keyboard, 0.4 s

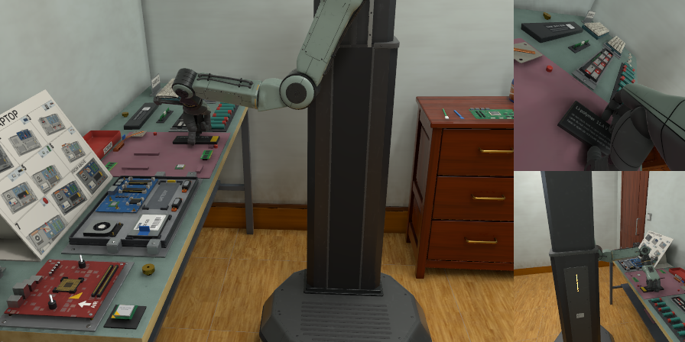R -227 615 1610, 0 100 0, 12 0 99, 33, tips 21 20 133, 21 93 134, 8 52 89, -13 48 80. Base. Camera 618, -1 41 91, 100 4 0

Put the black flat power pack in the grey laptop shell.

> f2 s1 x16 thumb 0 6 3 index 1 -6 2 middle 0 -1 -3 ring 0 0 -4
